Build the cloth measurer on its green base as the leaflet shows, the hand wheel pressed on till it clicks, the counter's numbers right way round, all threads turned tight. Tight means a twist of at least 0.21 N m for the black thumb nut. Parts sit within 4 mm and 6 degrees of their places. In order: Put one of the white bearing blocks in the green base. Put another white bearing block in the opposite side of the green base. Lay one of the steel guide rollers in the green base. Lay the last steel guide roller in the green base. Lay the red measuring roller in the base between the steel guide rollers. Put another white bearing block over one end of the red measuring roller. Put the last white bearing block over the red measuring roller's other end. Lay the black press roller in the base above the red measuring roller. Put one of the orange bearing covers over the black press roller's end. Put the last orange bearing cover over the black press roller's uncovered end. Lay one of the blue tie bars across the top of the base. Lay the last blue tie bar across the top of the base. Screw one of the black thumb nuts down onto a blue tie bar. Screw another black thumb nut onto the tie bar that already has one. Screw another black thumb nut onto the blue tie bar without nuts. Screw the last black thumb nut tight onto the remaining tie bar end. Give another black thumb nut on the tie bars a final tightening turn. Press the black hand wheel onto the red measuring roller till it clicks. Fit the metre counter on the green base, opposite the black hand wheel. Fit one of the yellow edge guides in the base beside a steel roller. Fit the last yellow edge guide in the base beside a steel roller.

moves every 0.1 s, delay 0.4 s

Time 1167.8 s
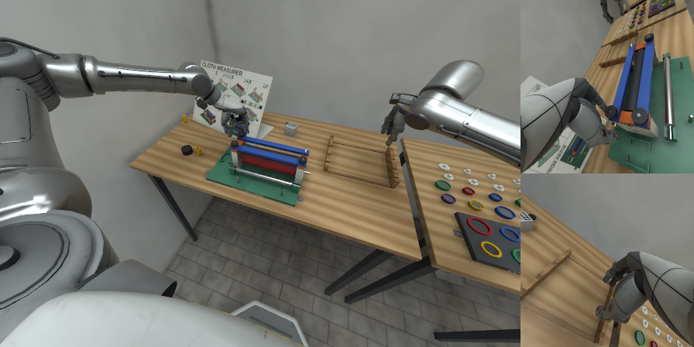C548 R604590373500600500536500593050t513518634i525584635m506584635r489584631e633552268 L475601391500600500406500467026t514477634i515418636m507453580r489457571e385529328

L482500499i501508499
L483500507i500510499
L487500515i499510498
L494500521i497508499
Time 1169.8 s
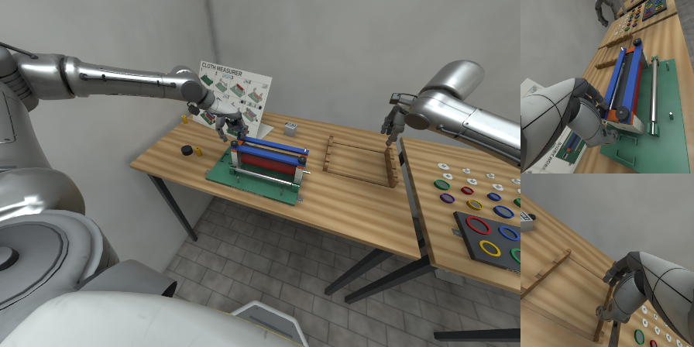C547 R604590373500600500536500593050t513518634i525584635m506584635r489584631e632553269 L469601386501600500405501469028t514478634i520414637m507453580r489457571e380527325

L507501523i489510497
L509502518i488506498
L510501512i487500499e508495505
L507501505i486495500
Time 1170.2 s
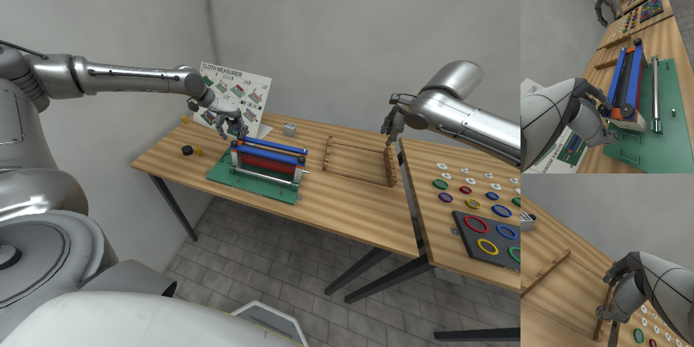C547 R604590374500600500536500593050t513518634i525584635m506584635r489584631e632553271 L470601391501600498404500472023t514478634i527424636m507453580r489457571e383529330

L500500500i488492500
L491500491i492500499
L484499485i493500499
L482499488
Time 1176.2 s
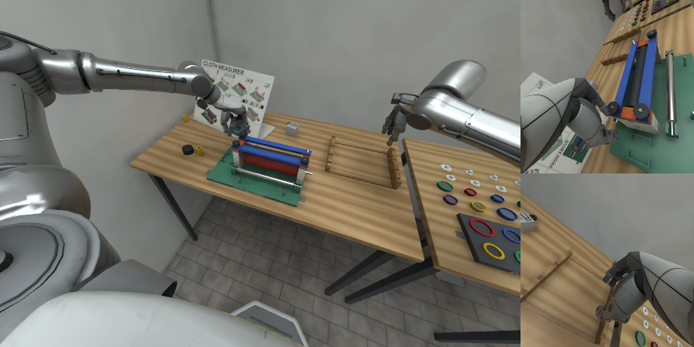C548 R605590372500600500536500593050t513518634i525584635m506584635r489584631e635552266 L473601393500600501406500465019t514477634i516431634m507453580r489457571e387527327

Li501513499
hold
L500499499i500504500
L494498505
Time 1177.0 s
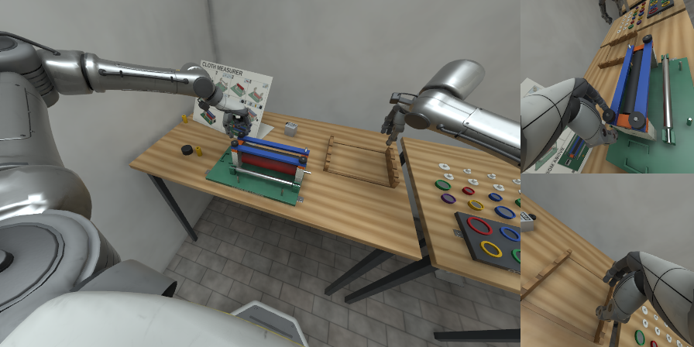C548 R604590373500600500536500593050t513518634i525584635m506584635r489584631e633552268 L474601392500600500405500468026t514477634i516418636m507453580r489457571e386527329

L520496487i499500500
L516507489i499500500
L507513495i500499500
L501510498i501500500
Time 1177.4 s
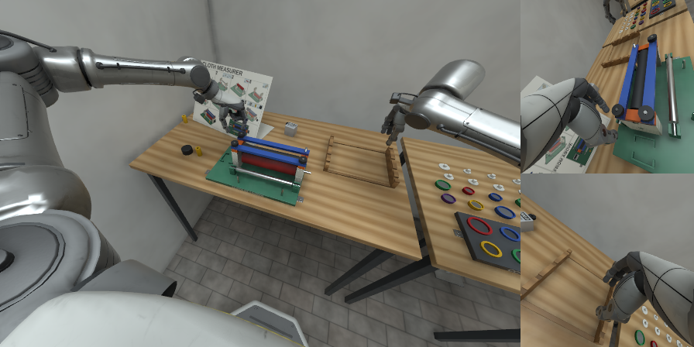C548 R604590373500600500536500593050t513518634i525584635m506584635r489584631e633552268 L474596394500600500405500467024t514477634i516422635m507453580r489457571e387526329

L500504499
hold
L500499498t500499500i499501500
Lt501496500i500504500
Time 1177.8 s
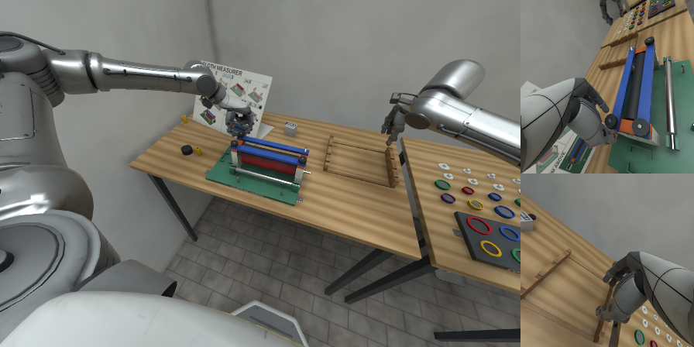C548 R604590373500600500536500593050t513518634i525584635m506584635r489584631e633552268 L478600392500600500405500467024t514477634i516421635m507453580r489457571e388528330

Li500505500
Lt501496500i500505500
Lt501496500i500505500
Li500505500
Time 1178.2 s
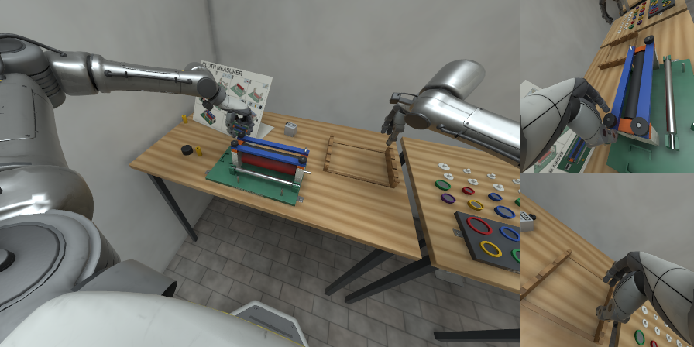C548 R604590373500600500536500593050t513518634i525584635m506584635r489584631e633552268 L477601392500600500405500467022t514476634i516422636m507453580r489457571e388528331

Lt501496500i500505500
Lt501496500i500505500
Li500501499
Lt501489497i502513496m500500499r500500499
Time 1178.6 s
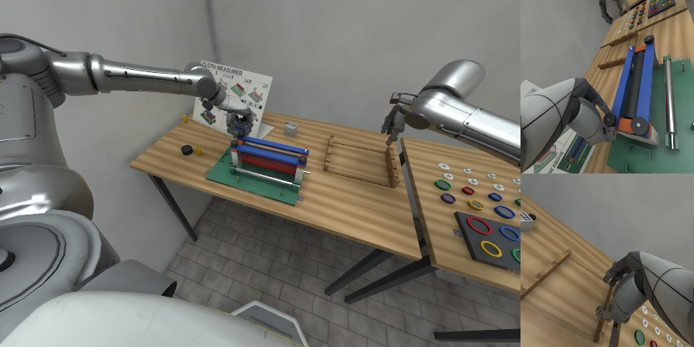C548 R604590373500600500536500593050t513518634i525584635m506584635r489584631e633552268 L477601392500600500405500467014t515471634i517429636m507453580r489457571e388528330

Lt503473490i505528488m500500496r500500497
Lt505460481i508540479
L501499497500501500500t505461481i505541478m500500497r500500497
L501499494500511501500t505462482m500500497r500500497
L501498497500523501500t503466485i505537482m500500497r500500497
L502498497499530500500t504463482i507541478m500500497r500500497e517513515
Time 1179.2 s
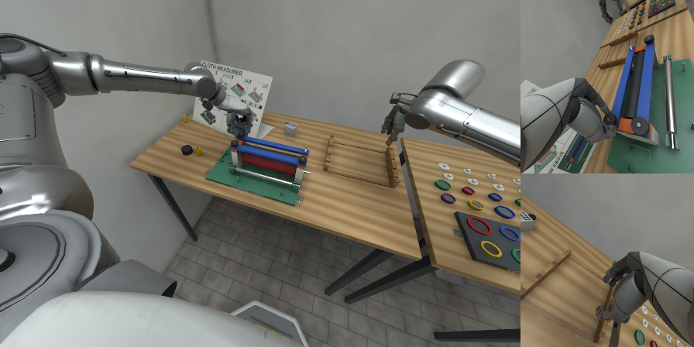C548 R604590373500600500536500593050t513518634i525584635m506584635r489584631e633552268 L477601393500600500406500467009t516467633i522430636m507453578r489457569e388528330

L502499497499532500500t503463482m500500497r500499497
L503499495499532500500t503464483m500500497r500499497
L502498492499532501500t503464483i509543477m500500497r500499497e526512517
L501498490499522501500t504464482i509542478m500500497
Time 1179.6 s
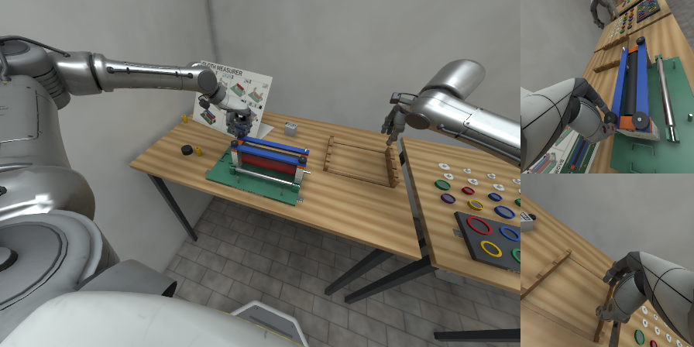C548 R604590373500600500536500593050t513518634i525584635m506584635r489584631e633552268 L477601393500600501401500488008t516466633i516431635m507453574r489457566e391531333

L500498488499510501500t504465483m500499497r500499498
Lt504465482
Lt504465482r500498499
L500497496500500500500t504465483i509542478
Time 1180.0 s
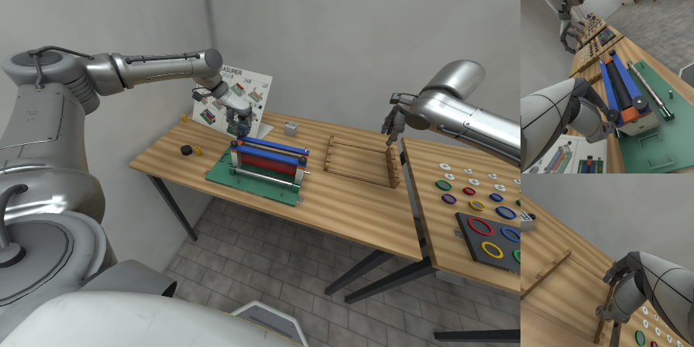C548 R604591372500600500536500593050t513518634i525584635m506584635r489584631e633552266 L477601393501600501405500531003t517462632i516432635m507453570r489455562e398535337

Lt504465483
Lt504465482
Lt504465482i509542477
Lt504465482
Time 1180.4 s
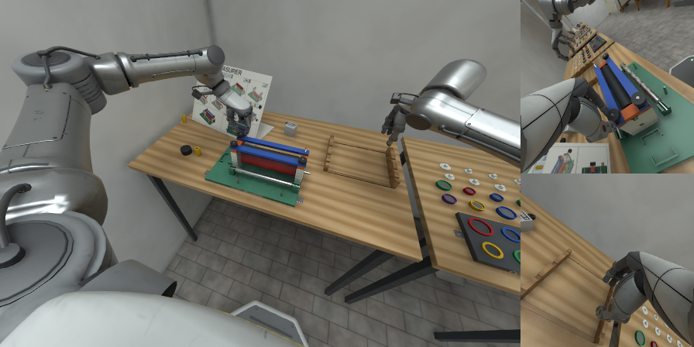C548 R603590372500600500536500593050t513518634i525584635m506584635r489584631e633552266 L477601393501600502406500534003t517461632i516433635m507452568r489454560e398535337

Lt504465482
Lt504465482
L500498498500500500500t504465482
Lt504465482
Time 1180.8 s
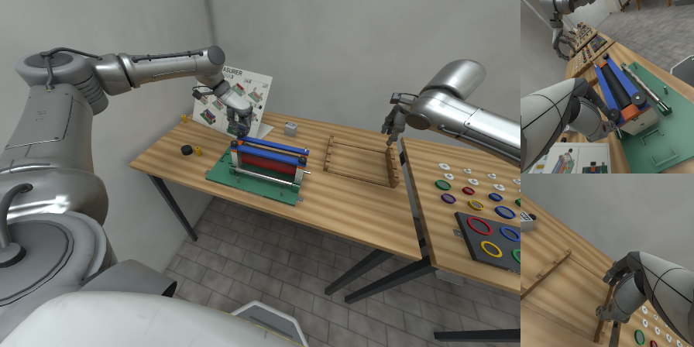C548 R604590372500600500536500593050t513518634i525584635m506584635r489584631e633552267 L478601394502600502406501534002t517461632i517433635m507452568r489453560e399536338

Lt504466482i509541477
Lt506474485i507529482
L498498491
Lt506475485i507529482
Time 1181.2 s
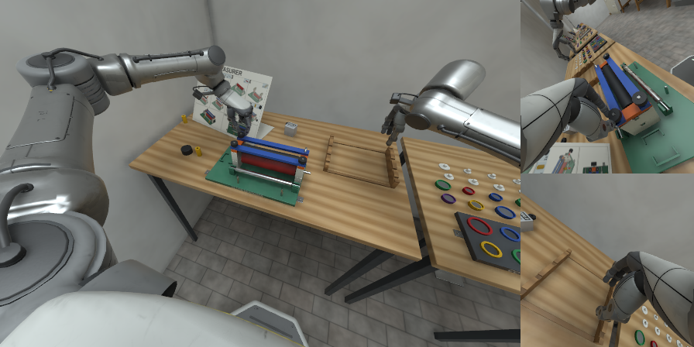C548 R604590372500600500536500593050t513518634i525584635m506584635r489584631e632552267 L478601396502600503406501534000t518452630i519445632m507452568r489453560e399536339

Lt505477486i506526484
Lt502492494i503512493m500501503r500502503
Lt497515501i499487502m500501508r500503507
Lt495528503i498473504m500502509r500502507
Lt495530504i497471505m500500508r500501506
Lt497517503i498476503m500500505r500501505
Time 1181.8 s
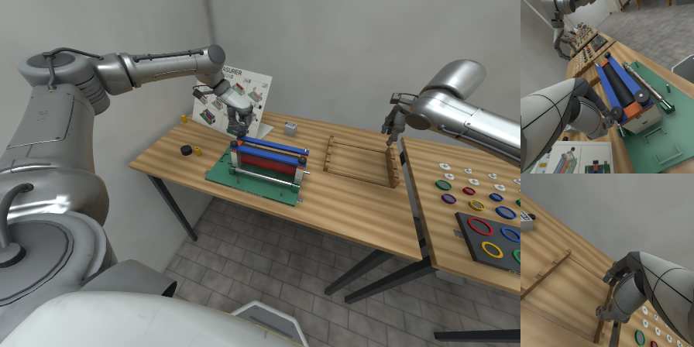C548 R603590372500600500536500593050t513518634i525584635m506584635r489584631e633552266 L478601395502600503406501534000t518452629i518445632m507452568r489453560e399536338

Lt499504501i499494500
Li500503499r500500502
Lt500497500i500506499
Li500504499
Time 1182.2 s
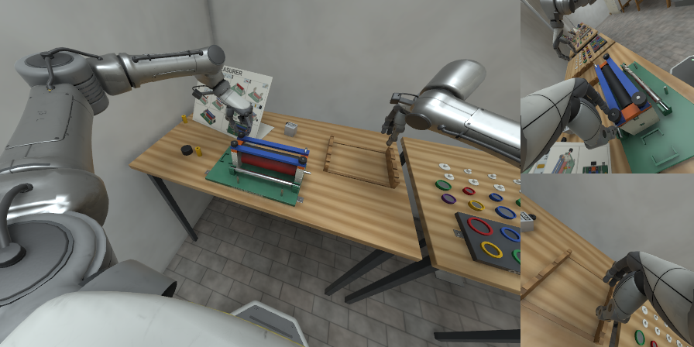C548 R604590373500600500536500593050t513518634i525584635m506584635r489584631e633552268 L478600394502600503406501534028t514480632i517417637m507453578r489456569e399536339

Li500503500
Lt500499501i500502500
hold
hold
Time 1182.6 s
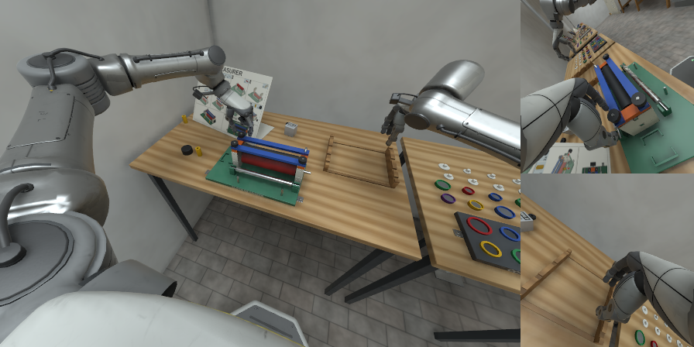C548 R604590373500600500536500593050t513518634i525584635m506584635r489584631e633552268 L478601395502600502406501534028t514480633i516418636m507453580r489457571e399536339

L501495499499500501500t500499500
L504483500499499501500
L508474500500495500500t500499500i500501499
L514475500501488499500t500499500
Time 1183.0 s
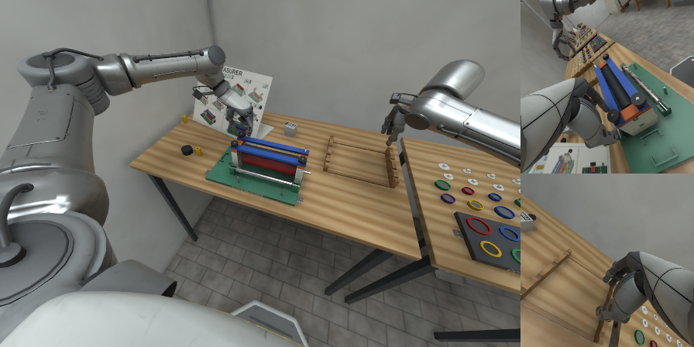C548 R604590373500600500536500593050t513518634i525584635m506584635r489584631e633552268 L478601395502600502406501534026t514479634i516420636m507453580r489457571e399536339

L519479500501484499500i500501500
L521481501500483500500e507486501
L522481502500482500500
L522482502500482500500
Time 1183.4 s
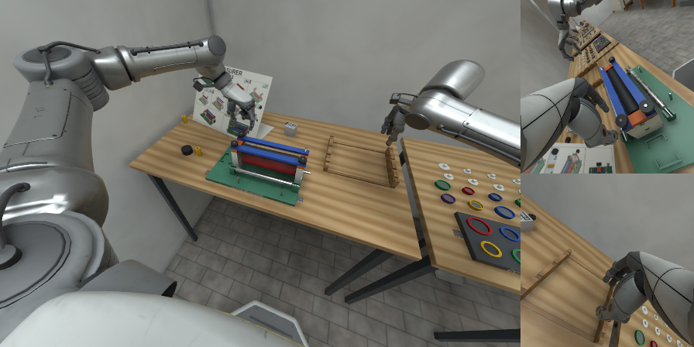C548 R604590373500600500536500593050t513518634i525584635m506584635r489584631e633552268 L481592395501600502403501526024t514478634i516421635m507453580r489457571e400533339

L522482501500482499500
L522481501500483499500
L521481501500483500500
L522482501500482500500e514483501
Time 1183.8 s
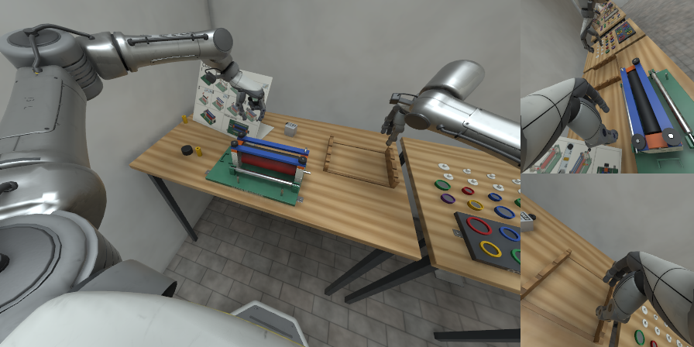C548 R604590373500600500536500593050t513518634i525584635m506584635r489584631e633552268 L491585397500600502400500499024t514477634i516421636m507453580r489457571e401526339

L522482501500482499500e516481501
L522481501500482499500e517484502
L521481501501483500500
L521482500501483500500
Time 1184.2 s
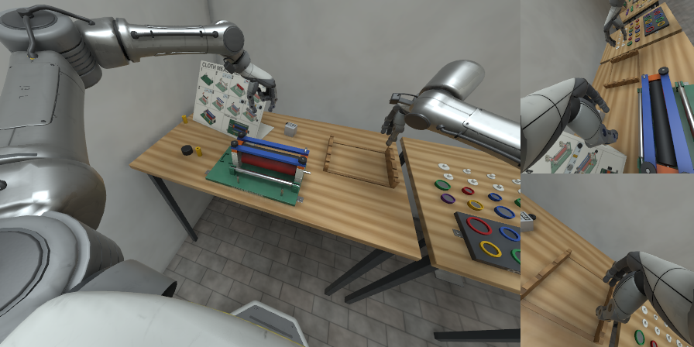C548 R604590373500600500536500593050t513518634i525584635m506584635r489584631e633552268 L500577398500600501404500472024t514477634i516421636m507453580r489457571e406519339

L521482501500482500500
L522482501500482500500
L522481502500482500500
L521481501500482500500e528486502
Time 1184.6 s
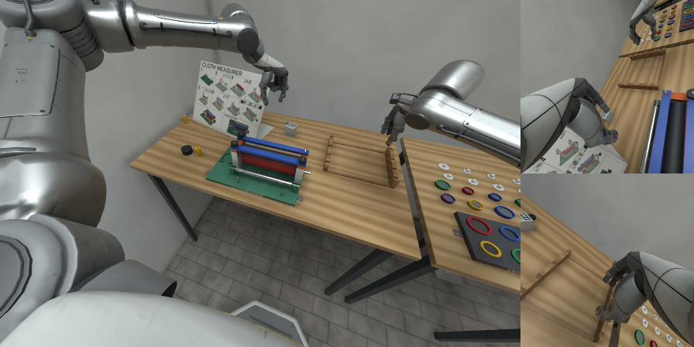C548 R604590373500600500536500593050t513518634i525584635m506584635r489584631e633552268 L510569399500600501415501448024t514477634i516421636m507453580r489457571e412512339

L521482501500482499500e529486501
L521482501500483499500
L521482501500483500500
L521482501500483501500
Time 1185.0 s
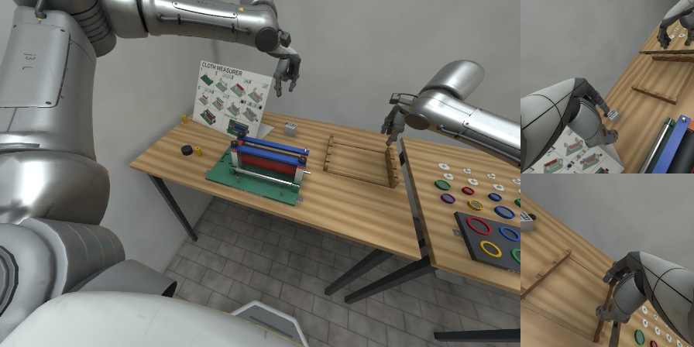C548 R604590373500600500536500593050t513518634i525584635m506584635r489584631e633552268 L519562400500600500432500427024t514477634i516421636m507453580r489457571e422506339

L518485501500485500500
L514488500501488500500
L509491499501492500500
hold
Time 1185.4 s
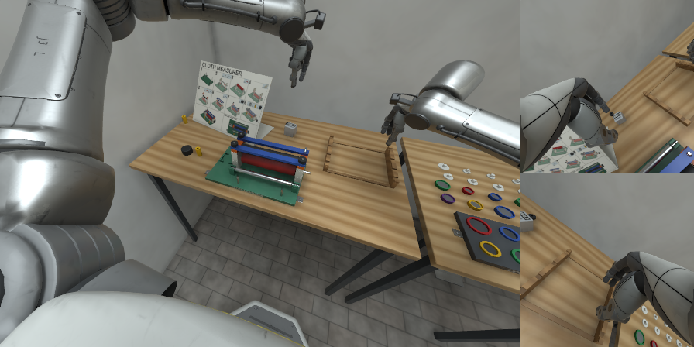C548 R604590373500600500536500593050t513518634i525584635m506584635r489584631e633553268 L528554401500600499453499411024t514477634i516421636m507453580r489457571e435500339

L499498499500499500500
hold
hold
hold
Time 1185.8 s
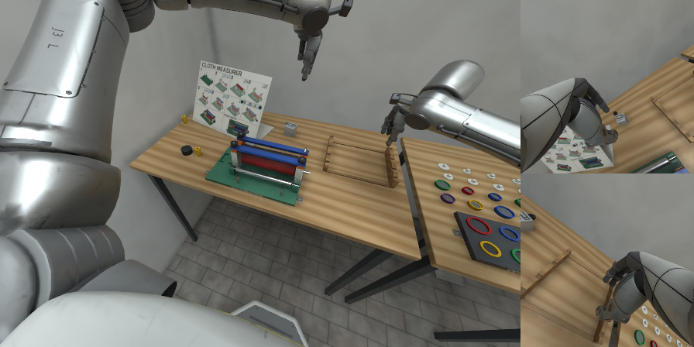C548 R604590373500600500536500593050t513518634i525584635m506584635r489584631e632552268 L533550402500600500465500406024t514477634i516421636m507453580r489457571e442498338

hold
hold
L498500499
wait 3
B500501500
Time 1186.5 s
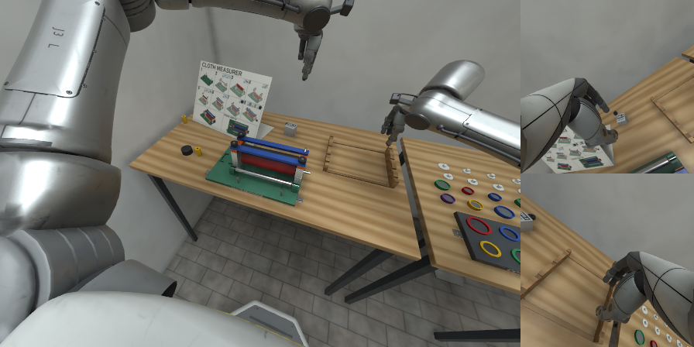C548 R604590373500600500536500593050t513518634i525584635m506584635r489584631e632553268 L533550402500600500465500406024t514477634i516421636m507453580r489457571e442498338

B503507500
B509517500
B515528500
B519537500
B523545500
